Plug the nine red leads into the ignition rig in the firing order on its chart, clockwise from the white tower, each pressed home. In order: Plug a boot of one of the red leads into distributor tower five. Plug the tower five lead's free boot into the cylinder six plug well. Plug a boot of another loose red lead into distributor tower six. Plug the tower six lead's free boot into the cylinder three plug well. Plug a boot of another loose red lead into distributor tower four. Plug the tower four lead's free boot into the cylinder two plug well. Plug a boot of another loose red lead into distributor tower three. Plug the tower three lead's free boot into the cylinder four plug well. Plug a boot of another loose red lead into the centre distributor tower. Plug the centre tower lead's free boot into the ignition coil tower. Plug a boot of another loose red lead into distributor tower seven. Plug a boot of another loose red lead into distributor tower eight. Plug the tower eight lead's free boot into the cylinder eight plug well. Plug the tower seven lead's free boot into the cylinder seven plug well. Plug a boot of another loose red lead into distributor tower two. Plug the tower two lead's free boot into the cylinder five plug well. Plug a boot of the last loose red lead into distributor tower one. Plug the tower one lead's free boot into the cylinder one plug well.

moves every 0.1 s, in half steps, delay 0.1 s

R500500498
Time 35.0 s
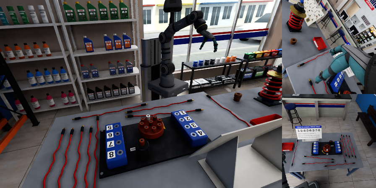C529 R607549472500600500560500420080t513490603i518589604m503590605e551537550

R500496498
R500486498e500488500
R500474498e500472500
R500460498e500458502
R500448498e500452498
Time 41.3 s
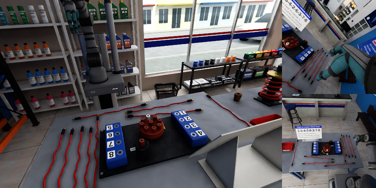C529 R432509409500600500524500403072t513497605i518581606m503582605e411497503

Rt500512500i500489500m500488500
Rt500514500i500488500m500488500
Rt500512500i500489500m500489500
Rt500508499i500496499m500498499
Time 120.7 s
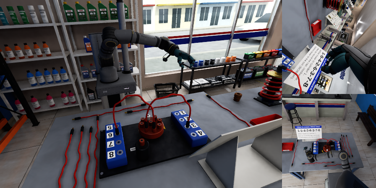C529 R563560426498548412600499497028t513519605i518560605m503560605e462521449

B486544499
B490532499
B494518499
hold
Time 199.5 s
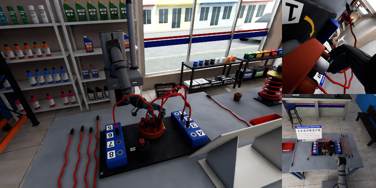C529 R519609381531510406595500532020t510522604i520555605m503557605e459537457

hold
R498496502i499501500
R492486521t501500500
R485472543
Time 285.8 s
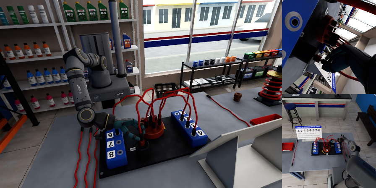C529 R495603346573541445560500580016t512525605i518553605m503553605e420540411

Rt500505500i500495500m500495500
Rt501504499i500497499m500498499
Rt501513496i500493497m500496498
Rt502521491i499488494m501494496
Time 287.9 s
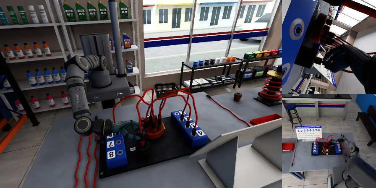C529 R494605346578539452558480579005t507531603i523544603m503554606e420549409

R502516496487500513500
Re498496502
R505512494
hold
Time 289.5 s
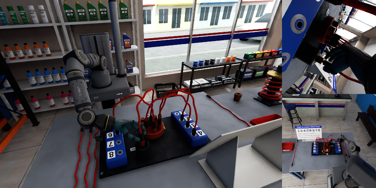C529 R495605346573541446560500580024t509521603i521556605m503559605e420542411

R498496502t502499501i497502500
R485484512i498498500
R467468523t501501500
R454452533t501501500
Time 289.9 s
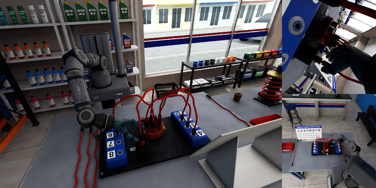C529 R493604347573541445560500580029t512518605i518560605m503560605e419541411

R450442537
R456442533
R465448526
R478468516
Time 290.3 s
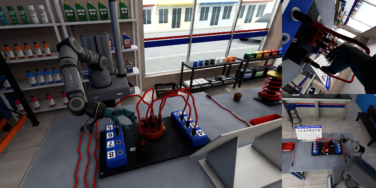C529 R485593353573541445560500580028t512519604i518559605m503560605e414529417

hold
hold
hold
hold
hold
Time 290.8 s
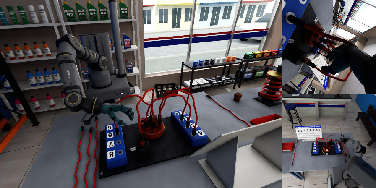C529 R483591355573541446560500580028t513519604i518559605m503560605e412526420

hold
R509512491
R522526482502500498500
R531538475
R535542472502500498500e515552469
R535540472
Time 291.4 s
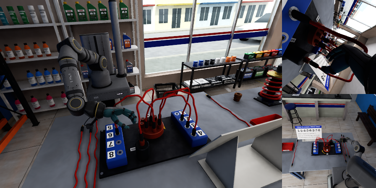C529 R486595352574541446560499580028t513519604i518559605m503560605e414530417

R535536474500500498500
R531528477
R524520483
R513510489
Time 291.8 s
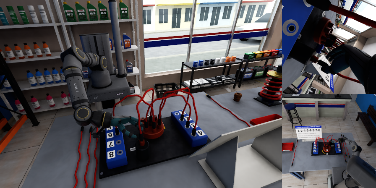C529 R493602347574541447559498581028t513519604i518559605m503560605e418540412

R507504495
hold
R500500500
hold
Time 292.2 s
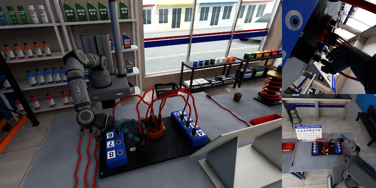C529 R495603346574541446559498580028t513519604i518559605m503560605e420542411

Rt500503500i500497500m501497500
Rt500505500i500495500m501495500
Ri500495500m500495500
Rt500504500i500495500m500495500
Rt500504500i500495500m500495500
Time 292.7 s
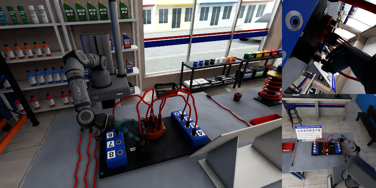C529 R495603346574541446559498580020t513523604i518555605m504555605e420542411

Rt500504500i500495500m500495500
Rt500504500i500494500m500495500
Rt500503499i500497499m500498499
Rt501512496i499492497m500496498
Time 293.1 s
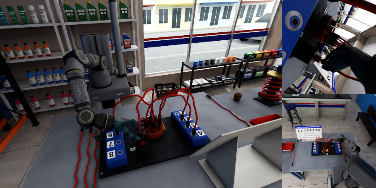C529 R495603346574541446559498580012t513526605i518551606m503551606e420542411

Rt502520492i499488494m500494496
Rt502522491i499486494m500493496
Rt502522491i499485494m500492496
hold
Rt501515495i500490496m501494498
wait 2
R500498496509500493500t502518494i499488496m500493497
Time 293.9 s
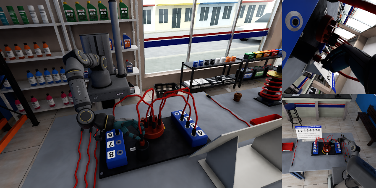C529 R495603346574541446559498580010t513527604i518549605m504551605e420542411

R499500494518500486500t502519493
R499504494524500483500m500492497
R499510492524500483500t502521492i498486494m501491496
R499514492520500486500t503523490i498484493m501489495
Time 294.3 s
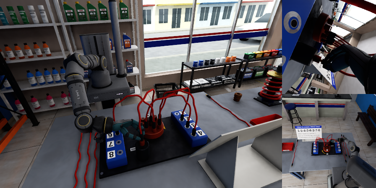C529 R495604345577540451559484580010t512528604i519549605m503552606e420546410

R501516492513500491500t505525489i498482492m501487494
R499520492
R499522494t507524489m500486493
R496522496t506524489m500488494
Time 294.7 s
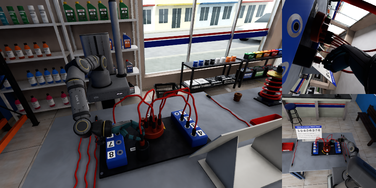C529 R494604345580539454557475578009t509530603i518549605m504553606e421551409

R496520498500502502500
R498518500497502506500
R502512500491502509500
R502510500487500513500
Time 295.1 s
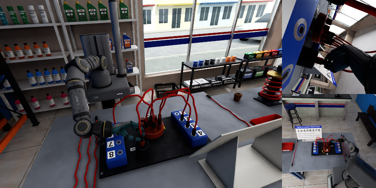C529 R494606346579539453558477578008t508530603i519549605m504554606e420551409

R504508498485500512500
R502508496489500511500
hold
hold
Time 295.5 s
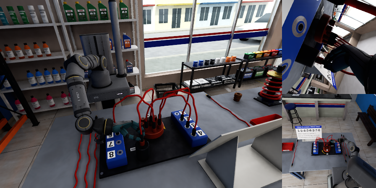C529 R494605346577540450559487580008t509530603i519549605m504553606e420547409

R502504498489500511500
R504498500480500516500t504519493i498487495m500491497
R504498500482500516500t501507498i499495498m500497499
Rt499500500i500501500m500501500
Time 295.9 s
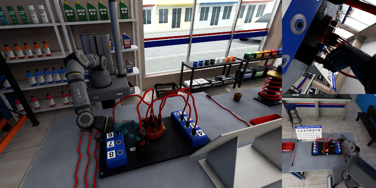C529 R495605346575540447559496580009t511529604i518549605m503552606e420544410

R502500498496500504500t498500499i501501500m500503500
Rt498500499i501501500m500503500
Rt499499499i500502500m500503500
Rt499496500i500506500m500506500
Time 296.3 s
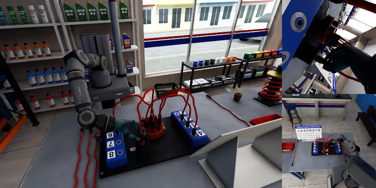C529 R495605346574541446559500581014t510526604i519552606m503555606e421542411

Rt501492500i499509499
R498500500t502493501i499507500
Rt502496501i499503500
R496498502
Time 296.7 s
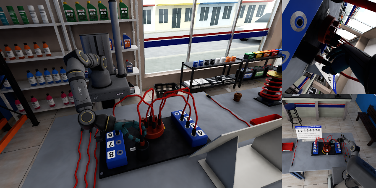C529 R495605346574541446559500581028t511519604i518560605m503560606e421542411

R483486512t501500500
R467470525
R454452533e459444528
R452442537
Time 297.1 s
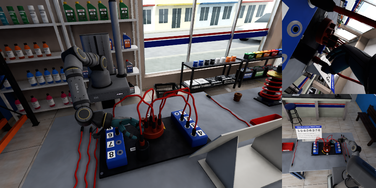C529 R491602348573541446559500580028t512519604i518560605m503560606e419538412

R456440533
R465448526
R478468516
hold
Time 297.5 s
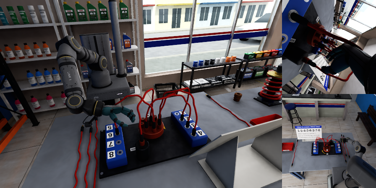C529 R483592354573541445560501580028t512519604i518560605m503560606e412527419

R498496502
hold
hold
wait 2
R481488476
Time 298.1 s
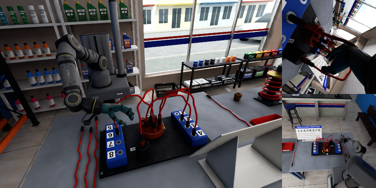C529 R483591355574541446559500581028t512519604i518560605m503560606e412526420

R461472451
R442446441
R435422449
R437402471
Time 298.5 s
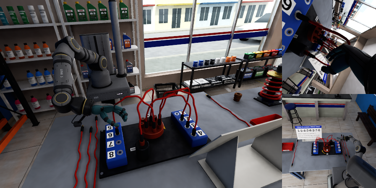C529 R476584347574541446559500581028t512519604i518560605m503560606e412528419

R443390492
R449388508
R456394517e486460539
R464412518
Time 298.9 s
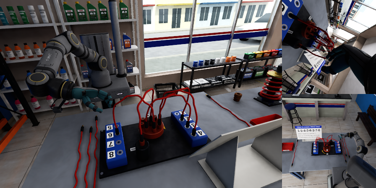C529 R465564345573541446559501580028t512519604i518560605m503560606e410522423

R472432517500500498500
R483458510
hold
hold
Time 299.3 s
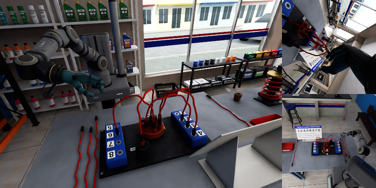C529 R460553348573541445560500580028t512519604i518560605m503560606e409517428

hold
hold
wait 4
B497499500
B487494500
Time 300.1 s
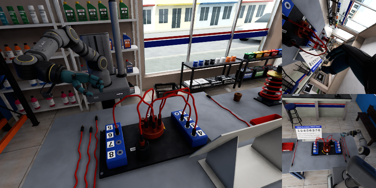C529 R460553348574540446559500580028t512519604i518560605m503560606e409517428

R498500502 B473487500
B460482500
B452478500
B448476500
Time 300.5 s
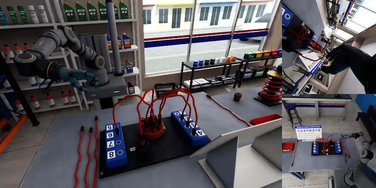C529 R451553359574540446559500580028t512519604i518560605m503560606e402517437

B449477500
B455480500
B465484500
B478490500
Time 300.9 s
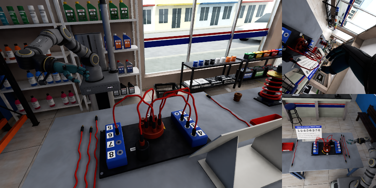C529 R437553378574540445559500580028t512519604i518560605m503560606e387517456

hold
hold
hold
hold
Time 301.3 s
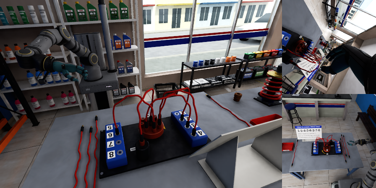C529 R435553380574541446559500580028t512519604i518560605m503560606e384517461

hold
hold
R483526504504502502500
R467556510510504505500
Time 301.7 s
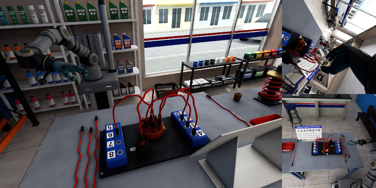C529 R435553380574540446559500580028t512519604i518560605m503560606e384517461

R454586513519510512500
R452600513524512517500
R459602508530516519500
R468596502534516522500
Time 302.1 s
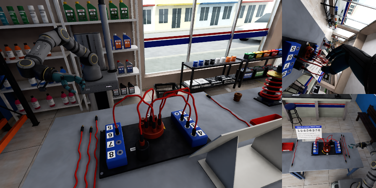C529 R427570383567552447565495576028t512519604i518560605m503560606e382518460

R476586497536518522500
R483578494534518524500
R487572493534518524500
R489566493534518524500
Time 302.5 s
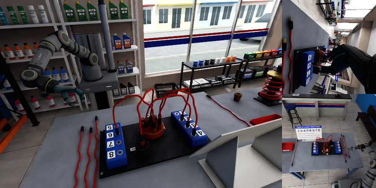C529 R422586382552572454574489567028t512519604i518560605m503560606e383522457

R489564493536518522500e511530475
R491560493534518522500
R490558495534518522500
R490556495534518522500
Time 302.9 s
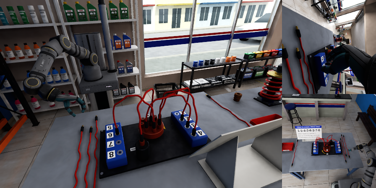C529 R419599381536587467583487555028t512519604i518560605m503560606e385527452

R490556495534518524500
R492556495534518522500
R492554497534518522500
R492552497534518522500
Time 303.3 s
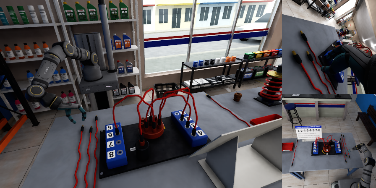C529 R417610381520597484590488542028t512519604i518560605m503560606e389534447

R492548497534516522500
R494544497530516519500
R494538497526514517500e526560485
R496530500521510514500e523552488
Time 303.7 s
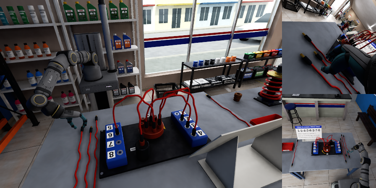C529 R415619381506600504595493530028t512519604i518560605m503560606e393546442

R498518500511506509500e517532492
hold
hold
R500498500500500500500
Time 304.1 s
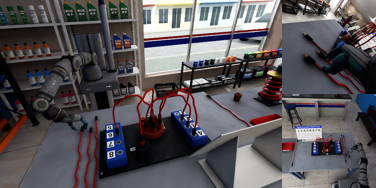C529 R415622382501599511597496526028t512519604i518560605m503560606e397553440

hold
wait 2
R492512517
R486524535
R481536546
